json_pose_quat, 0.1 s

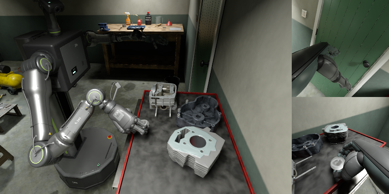R 633 -402 47, 49 41 -77, 64 -77 0, 50, tips 18 18 148, 28 86 149, 7 85 149, -12 51 67, -26 50 61. L 668 513 146, 70 -54 -47, -67 -72 -18, 114, tips 18 13 147, 25 -124 148, 5 -124 149, -15 -125 145, -33 -123 122. Camera 744 -974 600, -13 82 -56, 99 14 -3
{"right": {"position": [0.633, -0.402, 0.047], "rotation": [0.116, -0.884, -0.320, -0.321], "gripper": 0.050, "thumb": [0.018, 0.018, 0.148], "index": [0.028, 0.086, 0.149], "middle": [0.007, 0.085, 0.149], "ring": [-0.012, 0.051, 0.067], "little": [-0.026, 0.050, 0.061]}, "left": {"position": [0.668, 0.513, 0.146], "rotation": [0.115, 0.780, -0.358, 0.499], "gripper": 0.114, "thumb": [0.018, 0.013, 0.147], "index": [0.025, -0.124, 0.148], "middle": [0.005, -0.124, 0.149], "ring": [-0.015, -0.125, 0.145], "little": [-0.033, -0.123, 0.122]}}

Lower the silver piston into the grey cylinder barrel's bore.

{"right": {"position": [0.634, -0.403, 0.060], "gripper": 0.035, "thumb": [0.020, 0.055, 0.139], "index": [0.026, 0.067, 0.144], "middle": [0.006, 0.067, 0.143], "ring": [-0.013, 0.051, 0.067], "little": [-0.025, 0.050, 0.061]}, "left": {"rotation": [0.115, 0.780, -0.359, 0.500]}}
